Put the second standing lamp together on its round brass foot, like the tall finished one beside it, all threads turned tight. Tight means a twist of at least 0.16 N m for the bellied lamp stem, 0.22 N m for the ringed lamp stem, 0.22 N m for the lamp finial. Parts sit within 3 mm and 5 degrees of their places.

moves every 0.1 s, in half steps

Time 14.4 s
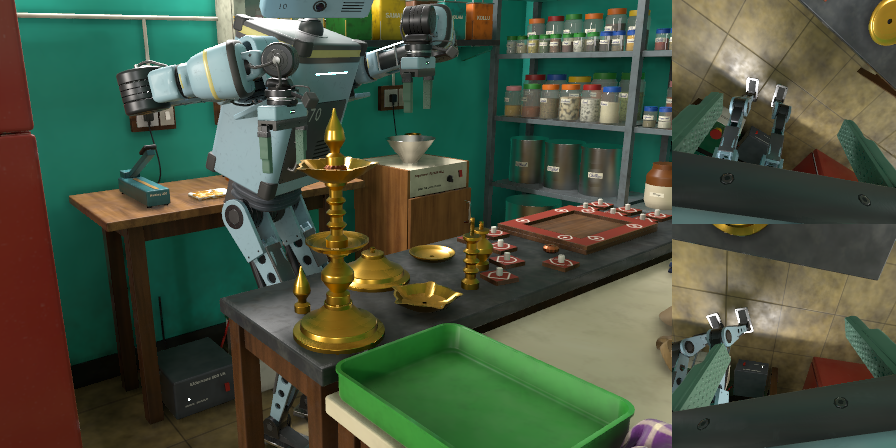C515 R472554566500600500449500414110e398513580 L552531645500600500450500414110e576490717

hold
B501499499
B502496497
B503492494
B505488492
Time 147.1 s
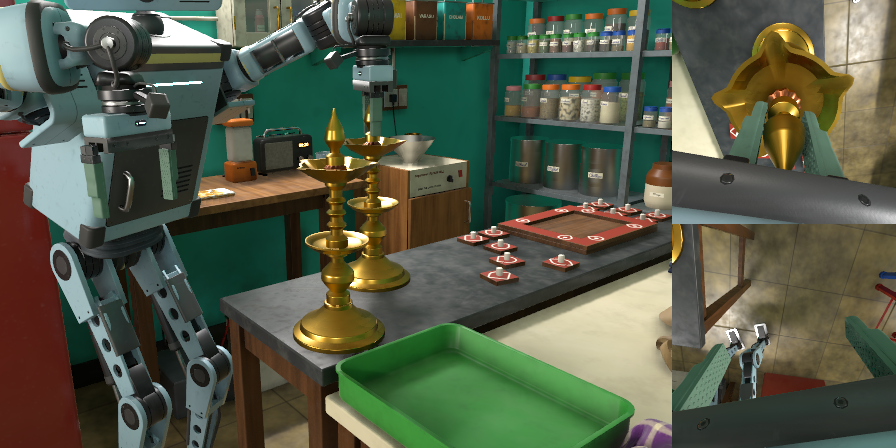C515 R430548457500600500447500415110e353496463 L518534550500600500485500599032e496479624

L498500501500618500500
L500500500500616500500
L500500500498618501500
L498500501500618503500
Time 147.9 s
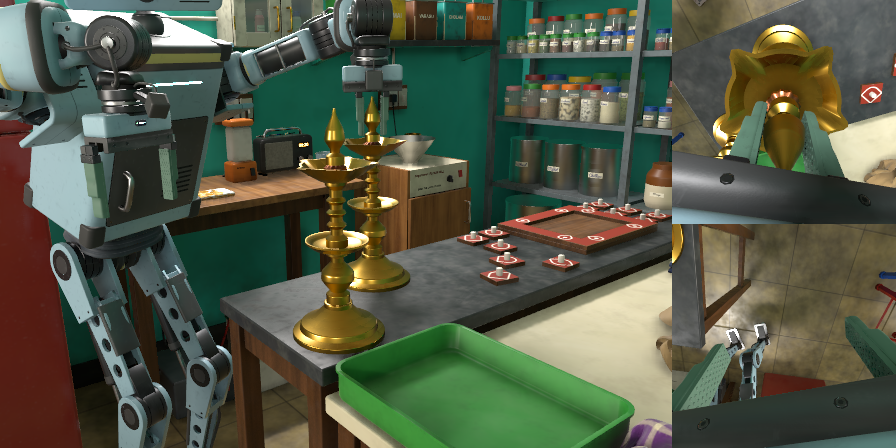C515 R430548457500600500447500415110e353496463 L518534551501600500600500495032e498485625

L500500500500616503500
L498498501500618503500
L498498501500618503500e503508498
L500498500500616503500
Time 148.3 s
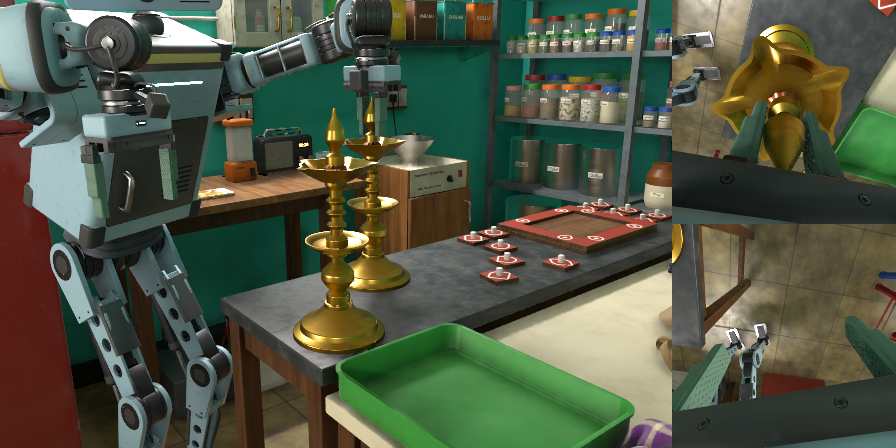C515 R430548457500600500447500415110e353496463 L518535550501600500559499420032e499488625

L500498500501616502500
L500498500501618502500
L500498500501618502500
L500498500501616502500e499502498
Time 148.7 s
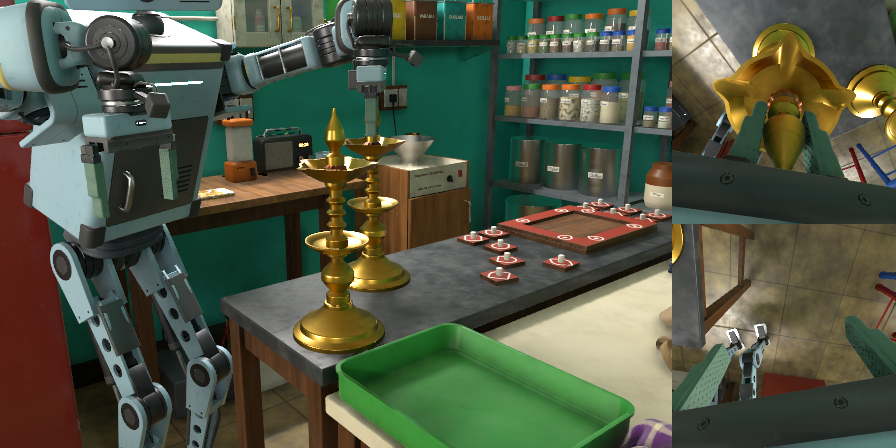C515 R430548457500600500447500415110e353496463 L518535551500600499475499403032e500491625

L500498500501614502500
L500498500500602500500
L500498500500582500500
L500498500500548500500
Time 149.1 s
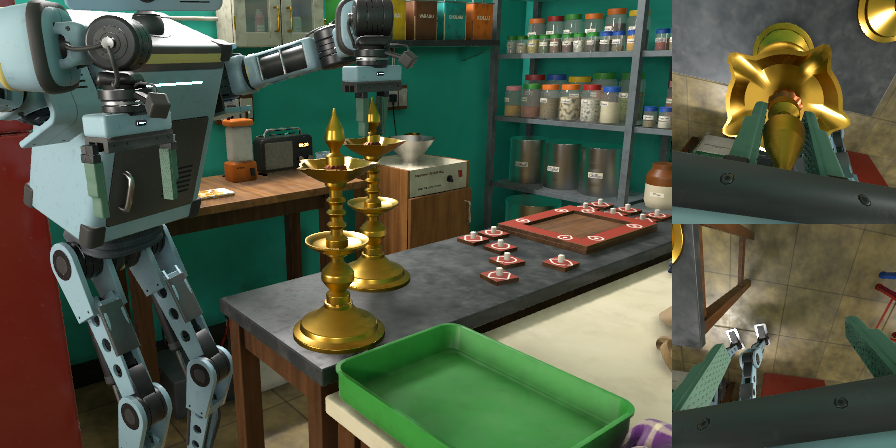C515 R430548457500600500447500415110e353496463 L518535551499600500416499446032e500492625

hold
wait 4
L500496500
hold
hold
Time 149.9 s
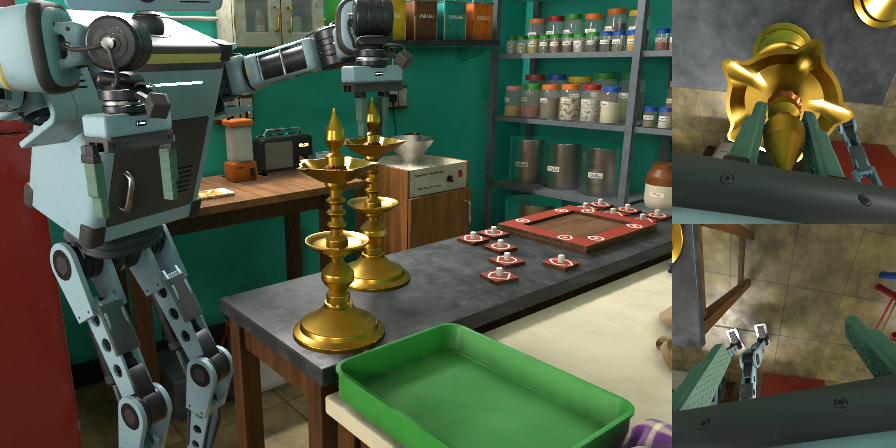C515 R430548457500600500447500415110e353496463 L518535551499600500412499452032e500492625

L500496500500494500510
L500496500500480500500
L500496500502442499500
L500502500502404499500
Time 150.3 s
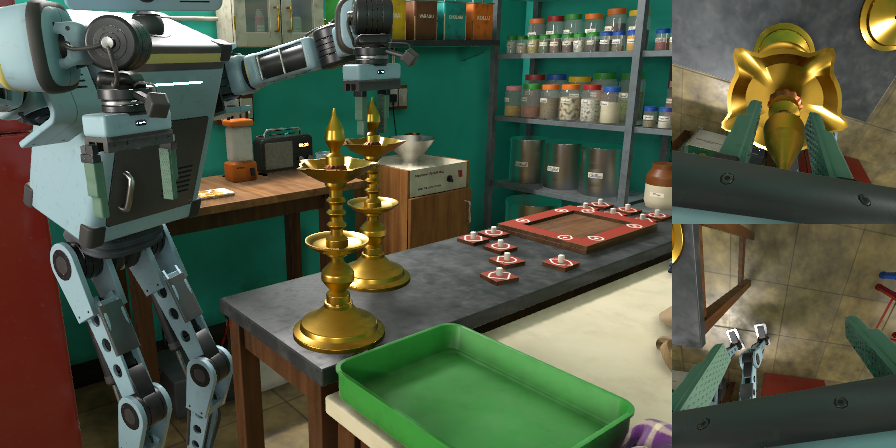C515 R430548457500600500447500415110e353496463 L518534551500600500431500427042e500491624

L500502500500386500500
L500502500500384500500e497488502
L500502500500384500500
L500500500500384500500
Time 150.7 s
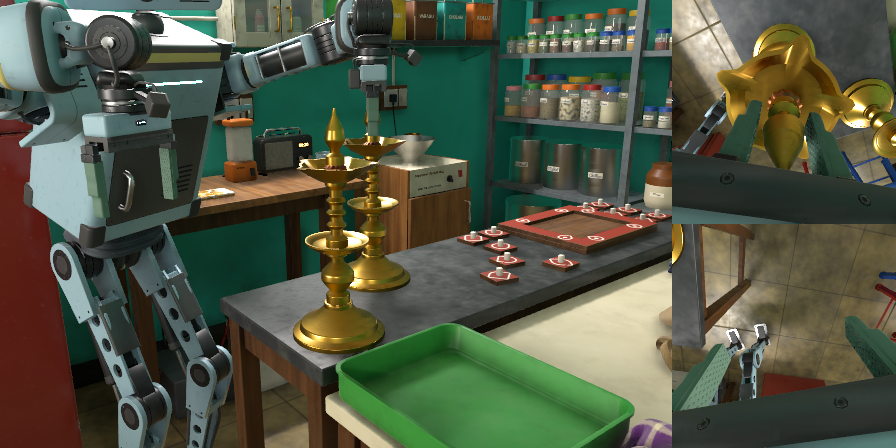C515 R430548457500600500447500415110e353496463 L518534551500600500511500401042e500489625

L500500500500384500500
L500498500500382500500
L498500501500384500500e497486500
L498500501502384499500
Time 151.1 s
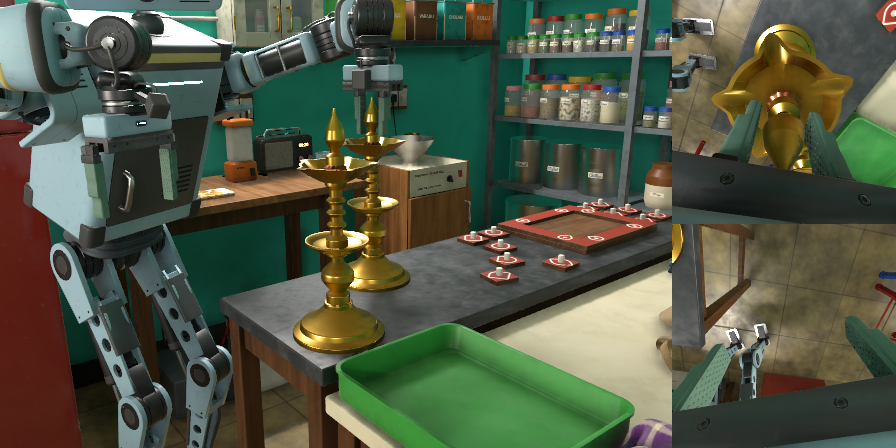C515 R430548457500600500447500415110e353496463 L518534551500600500584500446042e499487625

L500500500502382499500
L500500500500382500500
L500500500500382500500e496486501
L500500500500384500500
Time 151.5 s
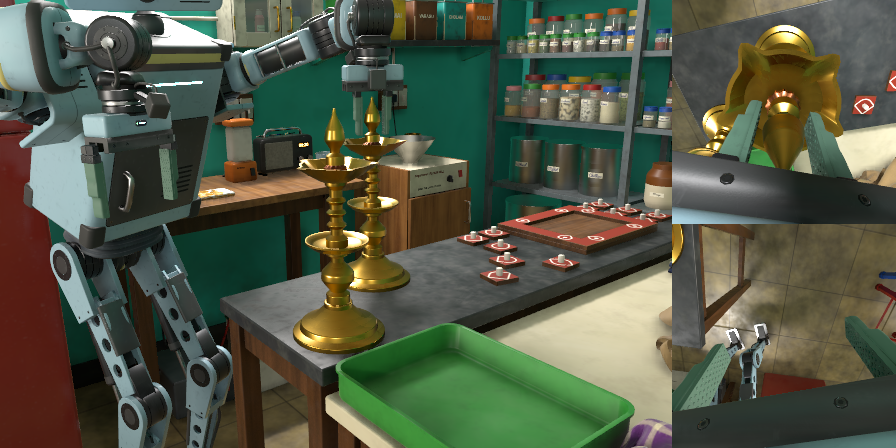C515 R430548457500600500447500415110e353496463 L518534551499600500595501531042e498485625

L500500500500384500500
L500498500502382499500
L500500500502382499500
L500502500502384499500e492480499
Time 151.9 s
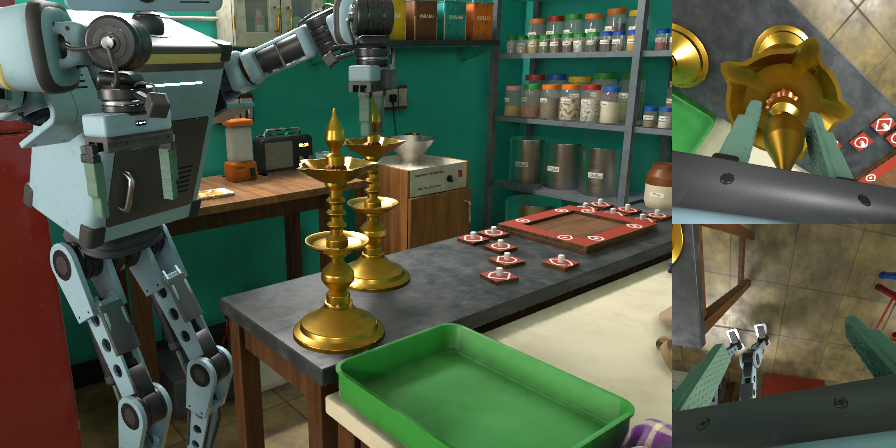C515 R430548457500600500447500415110e353496463 L518534550499600500537500593042e497482624

L501500502502384499500
L500498500499382498500
L500500500500384500500
L500500500502384499500
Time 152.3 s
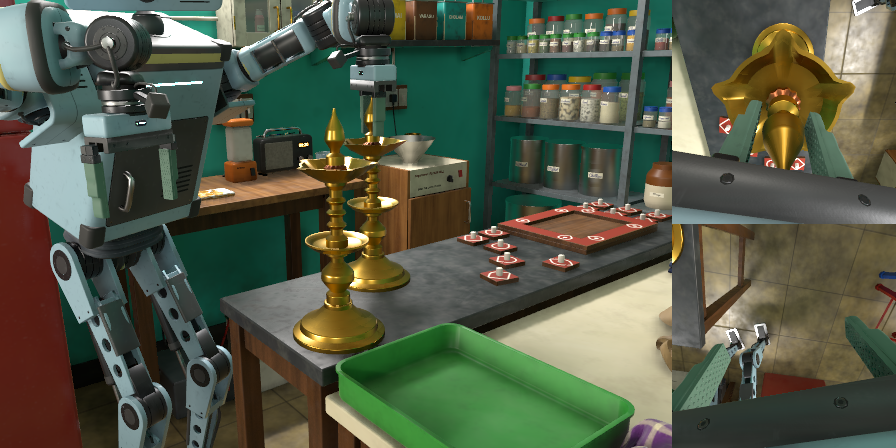C515 R430548457500600500447500415110e353496463 L518534551499600500451500587042e495478624

L500502500502384499500
L500500500500386500500
L500498500500398500500e488480497
L500500500500418500500
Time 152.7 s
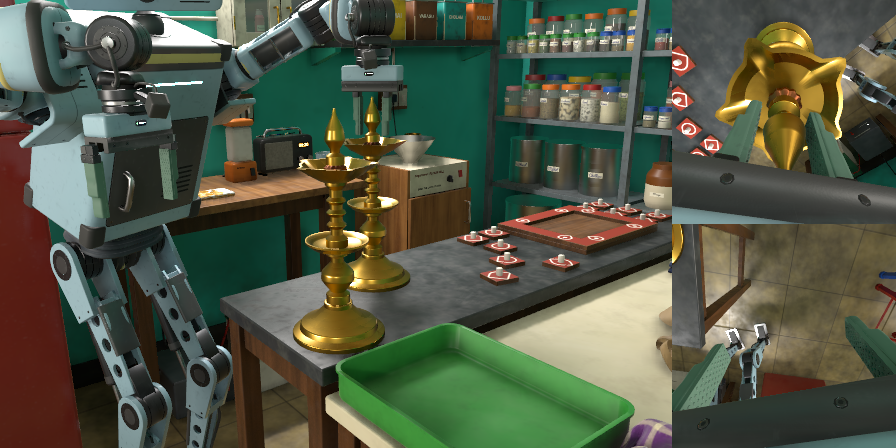C515 R430548457500600500447500415110e353496463 L518534551500600500404500526042e493475623

L500500500500454500500
hold
L500500500500498500500
hold
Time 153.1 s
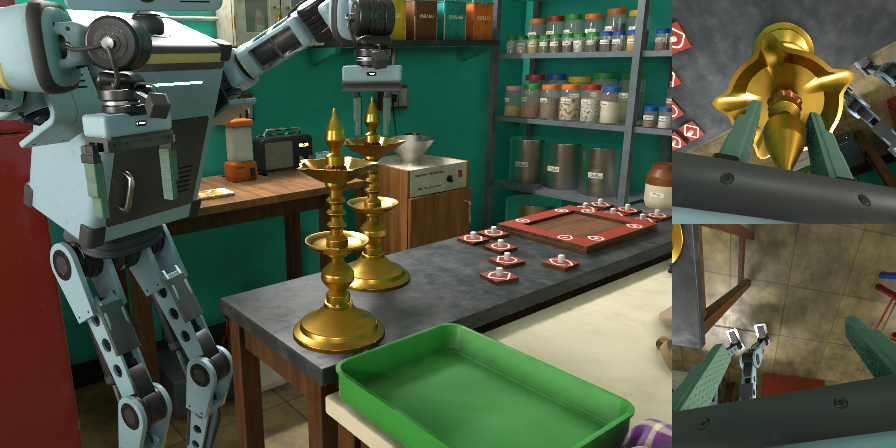C515 R430548457500600500447500415110e353496463 L518534550500600500401500513042e493474623

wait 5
L500502500
hold
hold
hold
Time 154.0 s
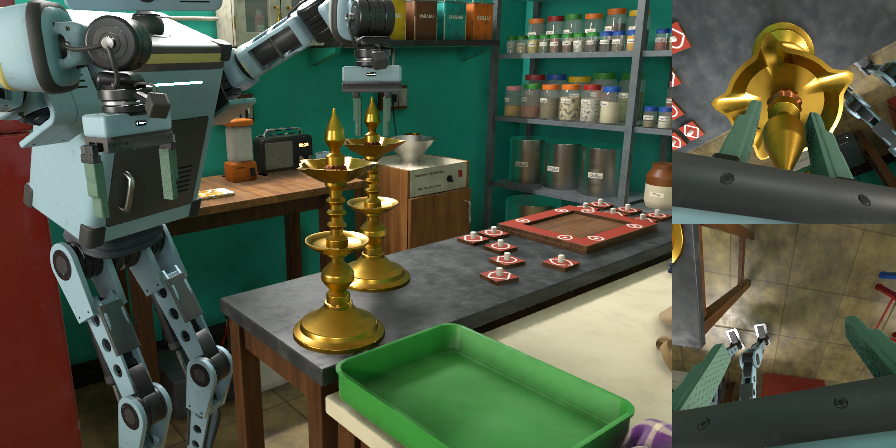C515 R430548457500600500447500415110e353496463 L518535550500600500401500513042e493474623

L500500500500506500460
L500500500500520500460
L500500500500556500460
L500500500500588500490
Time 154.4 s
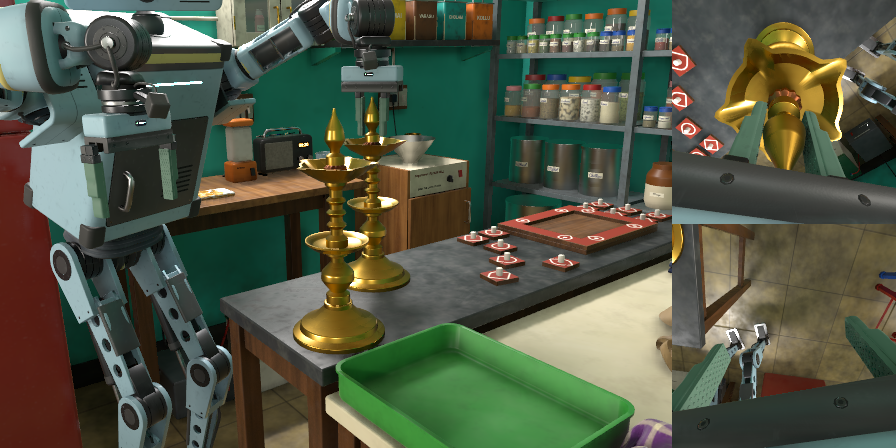C515 R430548457500600500447500415110e353496463 L518535550500600500409500541033e493475623

L500500500500604500490
L500500500498608501490
L500500500498608501500
L498500501500608500500
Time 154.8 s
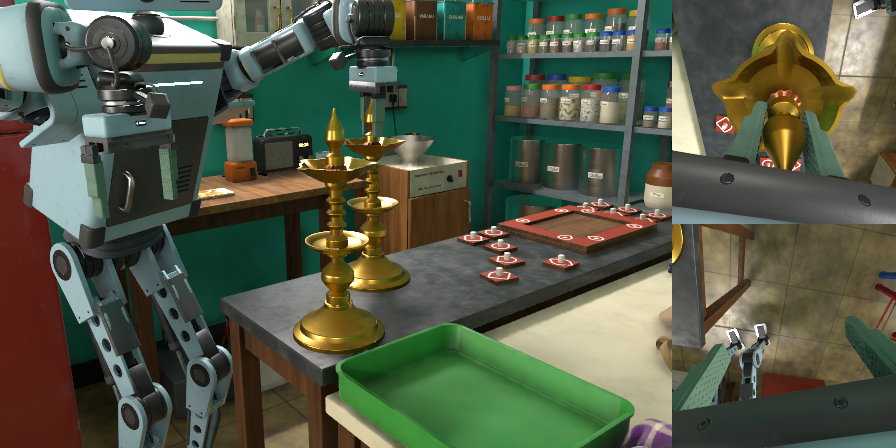C515 R430548457500600500447500415110e353496463 L518535550500600500467500594032e496479624

L498500501500608500500e505510504
L498500501498610501500
L498498501500608503500
L498498501500608503500
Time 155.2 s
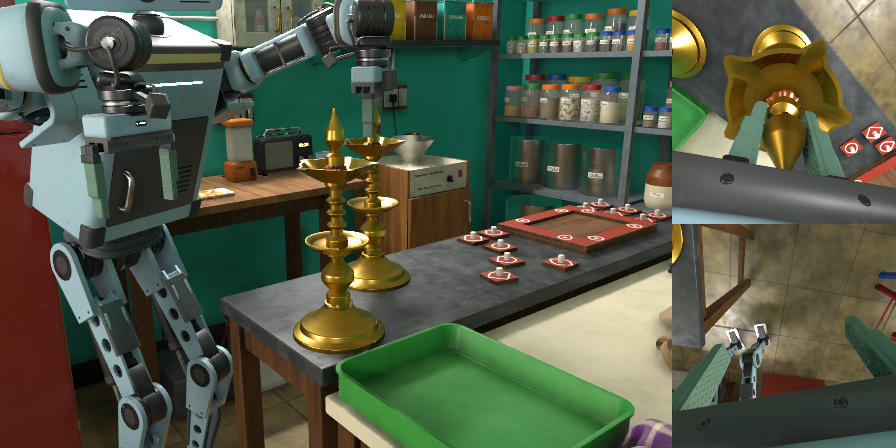C515 R430548457500600500447500415110e353496462 L518535550499600500546500589032e497482624

L498498501498608501500
L498498501498608501500
L498498501498608501500e503504500
L498498501498608501500
